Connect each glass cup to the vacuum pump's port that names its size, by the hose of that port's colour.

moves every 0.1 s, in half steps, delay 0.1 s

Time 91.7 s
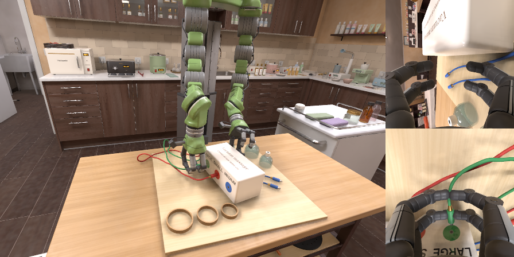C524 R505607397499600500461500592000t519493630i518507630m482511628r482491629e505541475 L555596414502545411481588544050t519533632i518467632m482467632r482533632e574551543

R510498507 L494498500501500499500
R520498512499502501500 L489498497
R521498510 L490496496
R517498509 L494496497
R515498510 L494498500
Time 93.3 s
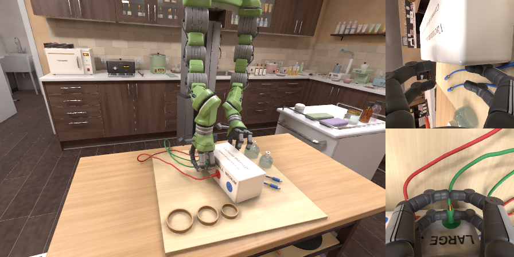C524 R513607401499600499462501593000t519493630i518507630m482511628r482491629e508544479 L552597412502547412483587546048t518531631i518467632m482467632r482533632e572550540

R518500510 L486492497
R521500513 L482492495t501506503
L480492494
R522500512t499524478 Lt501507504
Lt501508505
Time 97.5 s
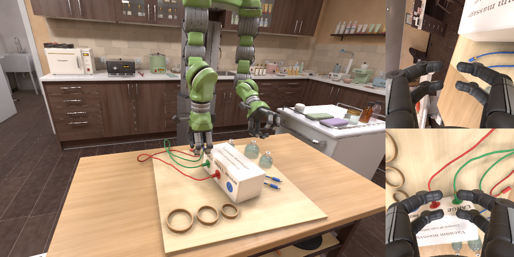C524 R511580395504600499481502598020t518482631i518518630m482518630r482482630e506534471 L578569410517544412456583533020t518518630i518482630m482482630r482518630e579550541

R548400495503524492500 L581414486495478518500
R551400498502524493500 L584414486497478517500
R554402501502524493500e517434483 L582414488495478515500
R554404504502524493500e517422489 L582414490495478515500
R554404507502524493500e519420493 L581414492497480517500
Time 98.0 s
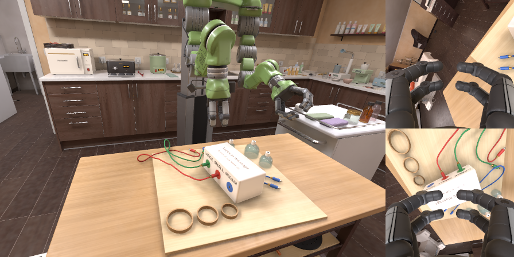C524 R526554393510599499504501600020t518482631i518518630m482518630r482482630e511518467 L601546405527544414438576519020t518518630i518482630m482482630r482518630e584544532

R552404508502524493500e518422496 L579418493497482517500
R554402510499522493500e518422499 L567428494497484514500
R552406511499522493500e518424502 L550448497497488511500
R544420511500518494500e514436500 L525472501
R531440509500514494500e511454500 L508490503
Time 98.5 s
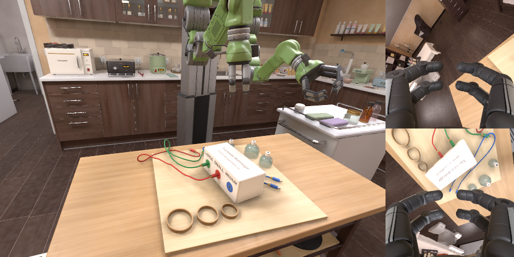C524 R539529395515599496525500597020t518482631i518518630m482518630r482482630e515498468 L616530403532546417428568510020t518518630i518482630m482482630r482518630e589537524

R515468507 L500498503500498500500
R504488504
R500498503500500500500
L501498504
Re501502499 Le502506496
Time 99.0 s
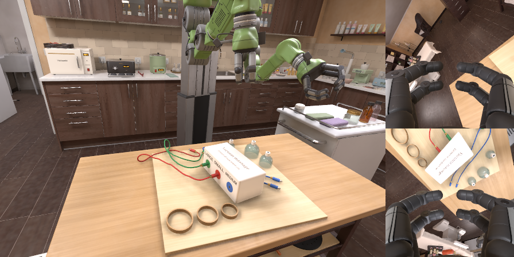C524 R541526395517598495528500596020t518482631i518518630m482518630r482482630e516495468 L616530403533546417427568509020t518518630i518482630m482482630r482518630e589537524

R500502506 L501502504
R500510506e502514496 L501512504e502514496
R500520503e502524496 L500520503e500524497
R500534503e502536496 L500534503e500534497
R500540503e502542496 L500540503e501540499
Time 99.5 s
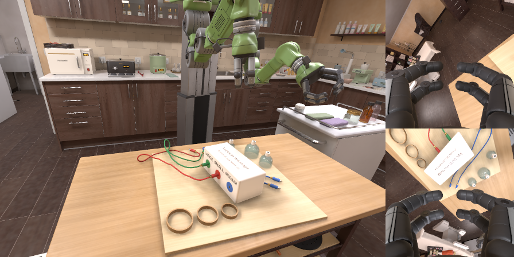C524 R541531395517598495528500596020t518482631i518518630m482518630r482482630e516500468 L616535403533546417428568509020t518518630i518482630m482482630r482518630e589542524

R500548503e501550499 L500548503e500546500
R501556504e501556499 L500556503e501548501
R501548504e501550499 L501548504e500544500
R500540506e502544496 L500542506e501542499
R500538506e502542496 L501536504e500540497
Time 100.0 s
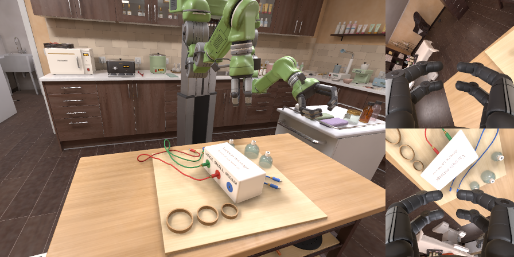C524 R541543395517598495528500596020t518482631i518518630m482518630r482482630e516511468 L616548403533546417427568509020t518518630i518482630m482482630r482518630e589553524

R498540504e502544496 L500540503e500540497
R500540503e502544496 L500542503e501542499
R500542503e502542496 L500542503e501542499
R501542504e503544497 L500542503e501542499
R501540504e502544496 L501540504e501542499
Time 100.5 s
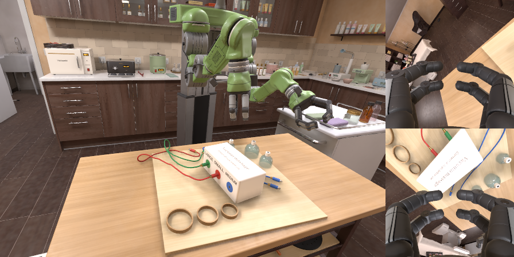C524 R541555395517598495528500596020t518482631i518518630m482518630r482482630e516523468 L616560403533546417427568509020t518518630i518482630m482482630r482518630e589564524

R500540503e502542496 L501540504e501542499
R500540503e502542496 L501540504e500542497
R500542503e500544497 L500542503e500542497
R501542504e501546499 L500542503e500542497
R501540504e503544497 L500540503e500542497
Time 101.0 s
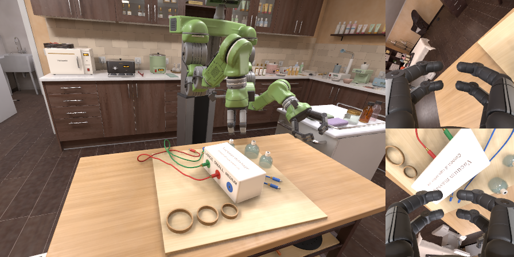C524 R541568395517598495528500596020t518482631i518518630m482518630r482482630e516537468 L616573403533546417427568509020t518518630i518482630m482482630r482518630e589579524

R500540503e502544496 L500540503e501542499
R500540503e500544497 L500542503e501542499
R498538504e501540499 L500538503e500540497
R500530506e501534499 L500530503e502538496
R501522504e502526496 L501520504e502530496
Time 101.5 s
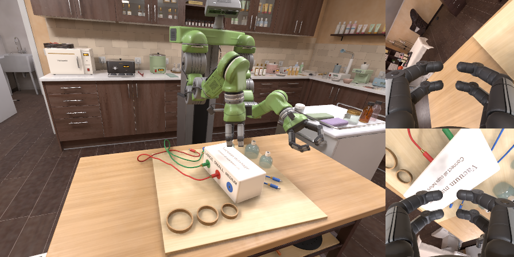C524 R541578395517598495528500596020t518482631i518518630m482518630r482482630e516546468 L616583403533546417427568509020t518518630i518482630m482482630r482518630e589588524

R500510503 L501510504e502516496
hold
hold
L500500503
hold
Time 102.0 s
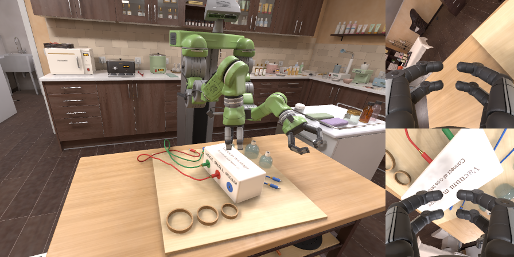C524 R541580395517598495528500596020t518482631i518518630m482518630r482482630e516549468 L616585404533546417428568509020t518518630i518482630m482482630r482518630e589592524

hold
R523502500499506501500t500501499i500498499m500498499r500502499
R547504497500512503500t500506496i500490495m500490495r500510495
R575508492500518503500t500502499i500497499m500497499r500504499e541502482
R595512489500524503500t500507496i500490495m500490495r500511495
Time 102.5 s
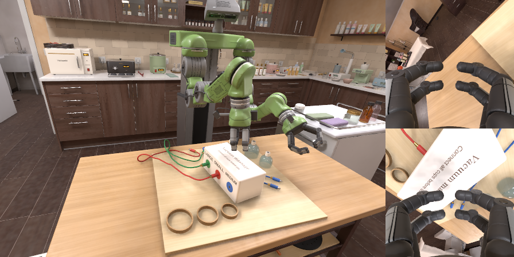C524 R550581394515599494536500593011t518486628i518513627m482512628r482488628e521550466 L616585403533546417428568509020t518518630i518482630m482482630r482518630e589592524

R602516491498526504500t500498502i500504503m500504503r500496503
R601520489497528503500t500497502
R594528488496530501500
R587540486496530501500
R571556479497532500500
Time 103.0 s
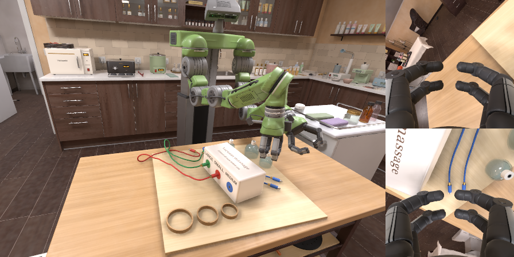C524 R576589390509599490559503581017t518483630i518516630m482516630r482484630e537554460 L616585403533546417427568509020t518518630i518482630m482482630r482518630e589592524

R556568471499532499500r500499500
R529572469499530496500
R503566472500528494500
R493546481502518496500
R492522491500510497500
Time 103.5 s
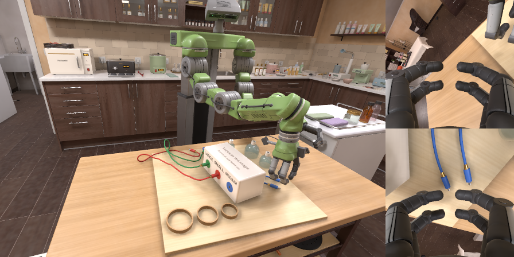C524 R583605382508599490576501565017t518483631i518516630m482516630r482484631e541558456 L616585403533546417427568509020t518518630i518482630m482482630r482518630e589592524

R494508500
hold
hold
hold
R501514504
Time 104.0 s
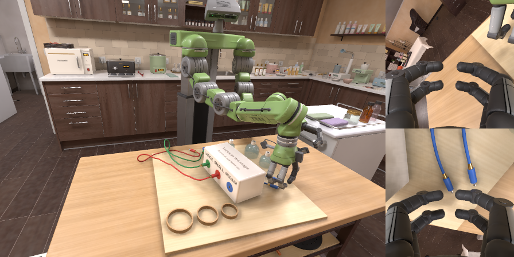C524 R582607381509599489578500563017t518483631i518516630m482516630r482484631e541559455 L616585403533546417427568509020t518518630i518482630m482482630r482518630e589592524

R503530503
R501532504
R500524503
R500518503
R500510503
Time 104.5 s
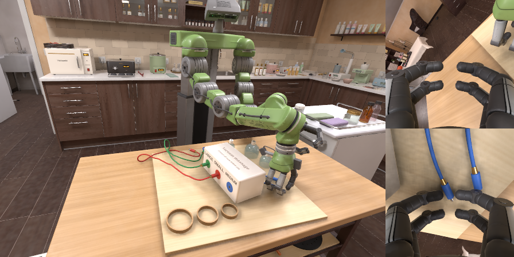C524 R583614381509599489578500563017t518483631i518516630m482516630r482484631e541562456 L616585403533546417427568509020t518518630i518482630m482482630r482518630e589592524

hold
hold
R500500506
hold
hold
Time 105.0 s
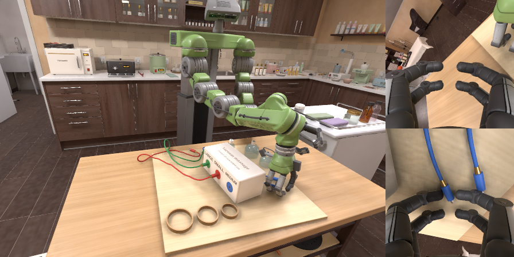C524 R583615381509599489578500563017t518483630i518516630m482516630r482484631e541563456 L616585403533546417427568509020t518518630i518482630m482482630r482518630e589592524

Rt500503500i500498500m500498500r500502500
Rt500505500i500496500m500495500r500505500
Ri500496500
Rt500504500i500496500m500495500r500505500
Rt500501499i500497498m500497498r500503498
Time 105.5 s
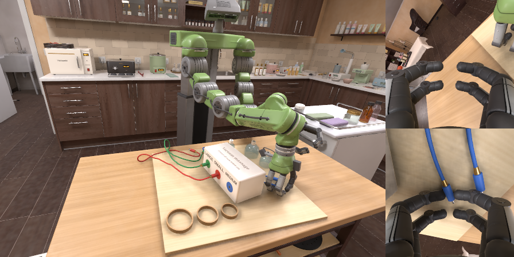C524 R583615381509599489578500563011t518487630i518514631m482511631r482488631e541563456 L616585403533546417427568509020t518518630i518482630m482482630r482518630e589592524

Rt500507496i500487493m500489493r500511493
Rt500512491i500479486m500482486r500518486
Rt500514490i500478484m500481486r500519486
R500496503t500516490i500477485m500482488r500518488
R506488500499496499500t501515492m500483490
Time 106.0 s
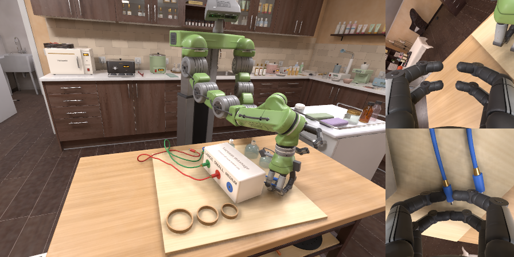C524 R583616381509599489578500563006t518489628i518511629m482505626r482494626e541563456 L616585403533546417427568509020t518518630i518482630m482482630r482518630e589592524

R513480496499490499500r500517489
R523482489499486501500t501511494i500481488m500487492r500514492
R531492484499484501500t500507496i500486492m500492495r500509495
R526504486500486500500t499504498i500491495m500497498r500504498
R514512495499492499500i500490495m500496498r500505498
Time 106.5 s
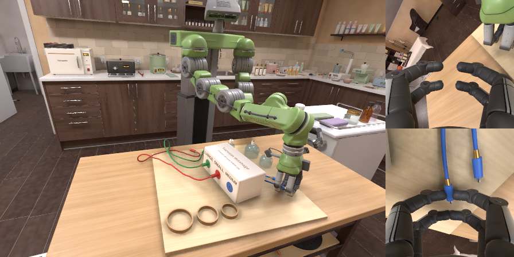C524 R589614378510599490570500572007t519489630i518511630m482505627r482494628e545552451 L616585403533546417427568509020t518518630i518482630m482482630r482518630e589592524

R506508500499496499500t499506497i500489494m500495497r500506497
hold
Ri500490495m500495498r500505497
hold
hold
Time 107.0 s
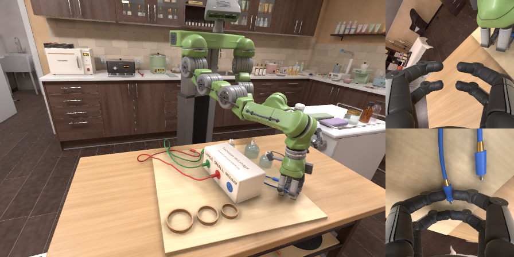C524 R590615377510599490569500573007t518488630i518511630m482506628r482494628e545550451 L616585403533546417427568509020t518518630i518482630m482482630r482518630e589592524

hold
R496498507t501505497i500491495m500496498r500504498
R497498508m500497498
R497498508
hold
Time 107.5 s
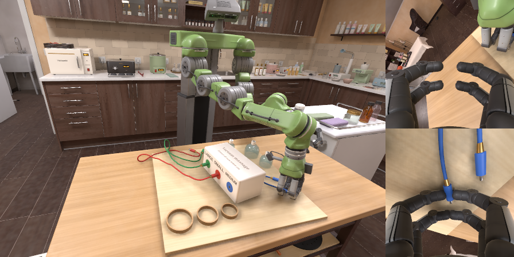C524 R590615377510599490569500573007t519488630i518511630m482506628r482494628e545551451 L616585403533546417427568509020t518518630i518482630m482482630r482518630e589592524

Rm500496498
hold
Rt500503499i500495498m500498499r500502499
Rt500501500i500499500m500499500r500501500
Rt500499500i500501500m500501500r500499500
Rt500498500i500501500m500502500r500498500
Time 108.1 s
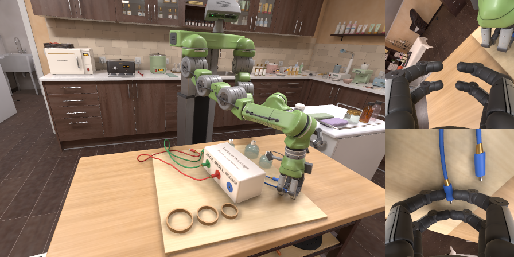C524 R590615377510599490569500573009t519487631i518512631m482507628r482493629e545551451 L616585403533546417427568509020t518518630i518482630m482482630r482518630e589592524

Rt500498499i500502499m500502499r500498499
Rt500497500i500503500m500503500r500497500
Rt500494500i500506500m500508501r500492501
Rt500495500i500504500m500508502r500492502
Rt500497500i500504500m500507502r500493502
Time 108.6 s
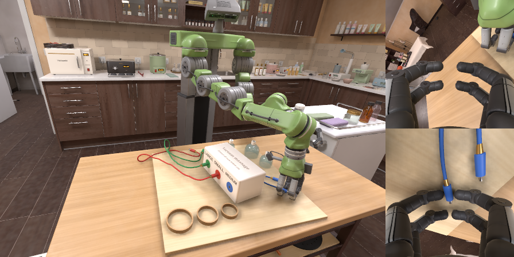C524 R590615377510599490569500573018t519482630i518516630m482512629r482488629e545552451 L616585403533546417427568509020t518518630i518482630m482482630r482518630e589592524

Ri500501500
R497490506501496501500t499501500
R493474510503488506500r500499500
R483466517504480507500m500501500r500499500
R468476528507474510500
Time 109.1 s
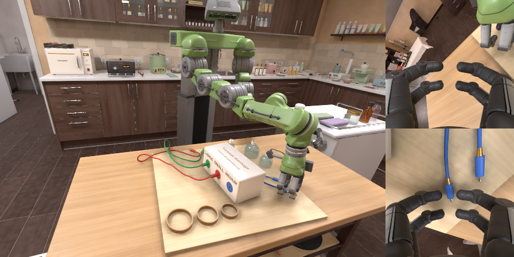C524 R588611378508599493562501578021t518481630i518518630m482517630r482483630e545549451 L616585403533546417427568509020t518518630i518482630m482482630r482518630e589592524

R460488533510470513500
R463492530510470513500
R474494525507478510500
R487496515503488506500
hold
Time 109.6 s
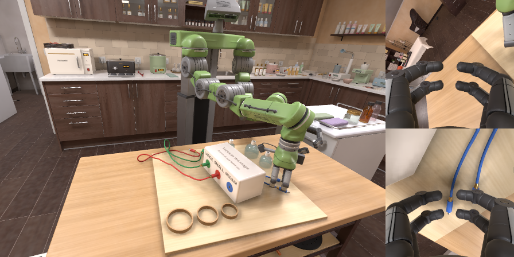C524 R580610384500600500544500590021t518482630i518518630m482518630r482482630e543549452 L616585403533546417427568509020t518518630i518482630m482482630r482518630e589592524

hold
R501510504500498500500
R503522506501496499500
R501526504501496499500
R498522504500498500500
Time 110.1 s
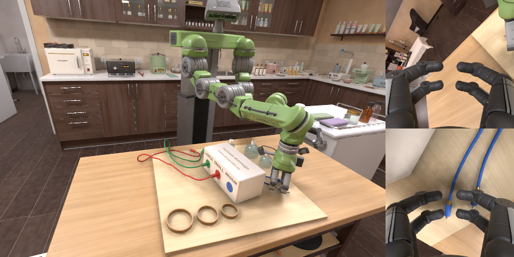C524 R581613384500600501542499591021t518482630i518518630m482518630r482482630e543550452 L616585403533546417427568509020t518518630i518482630m482482630r482518630e589592524

R498514504
R500508506
hold
hold
hold
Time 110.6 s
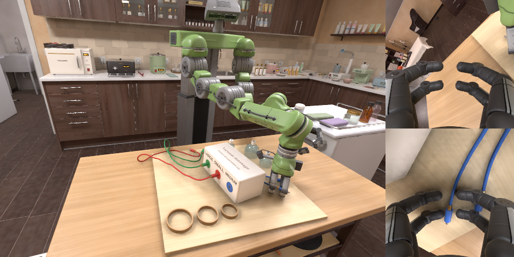C524 R581616384500600500542500591020t518482630i518518630m482518630r482482630e543551452 L616585404533546417428568509020t518518630i518482630m482482630r482518630e589592524

Rt501503501i500498501m500498501r500502501
Rt500505500i500495500m500496500r500504500
Rm500495500r500505500
R500502506t500504500i500495500m500495500r500505500
Rt500503500i500495500m500495500r500505500
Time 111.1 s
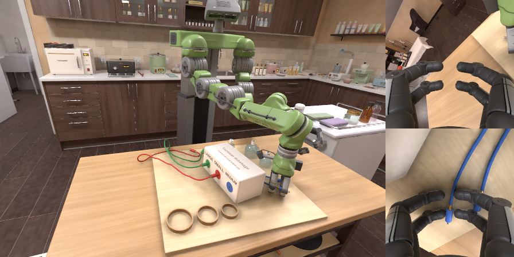C524 R581616384500600500542500591011t518486630i518514630m482513630r482486630e543551452 L616585403533546417427568509020t518518630i518482630m482482630r482518630e589592524

Rt500503500i500495500m500495500r500505500
Rt500503500i500495500m500501500r500499500
Rt500503500i500495500m500501500r500499500
Rt500504500i500495500
Rt500504500i500495500
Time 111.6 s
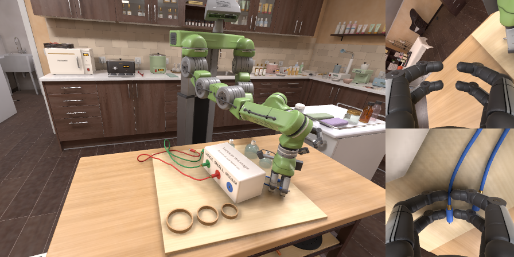C524 R581616384500600501542499591002t518491631i518509631m482513631r482486631e543551452 L616585404533546417427568509020t518518630i518482630m482482630r482518630e589592524

Rt500504500i500494500
Rt500505500
Rt500500499i500498499m500499500r500501500
Rt500510492i500483488m500484491r500516491
Rt500519484i500471475m500472479r500528479
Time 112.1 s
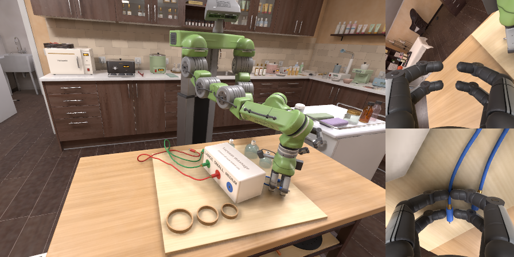C524 R581616384500600501542499591000t518492631i518508631m482511630r482488630e543551452 L616585404533546417427568509020t518518630i518482630m482482630r482518630e589592524

Rt500525477i500465464m500466468r500534468
Rt500524479i500466466m500468471r500533471
R497492506t501523480i500466467
R498480504i500466468m500468472
R498470504r500532473
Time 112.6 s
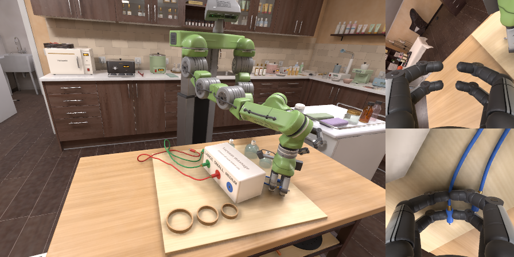C524 R581615384500600501542499591000t518494630i518507630m482510629r482489628e543551452 L616585403533546417427568509020t518518630i518482630m482482630r482518630e589592524

R498468504
R498478504
hold
hold
hold
R500488506 Lt500506500i500494500m500494500r500506500
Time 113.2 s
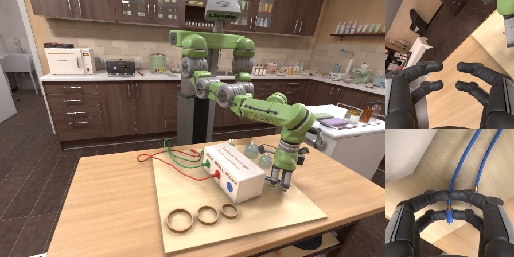C524 R581611384500600501542499591000t519494630i518507630m482510629r482489628e543549452 L616585403533546417427568509020t518518630i518482630m482482630r482518630e589592524

R498470507500498500500 Lt500512501i500489500m500489500r500511500
R497436511496488501500 Lt500514502i500486502m500486502r500514502
R491408514494476503500e500476511 L497498503499502499500
R478394518496476501500e490464510 L480500494500508494500e499500501
R461392518499480499500e480462508 L458504479503516489500
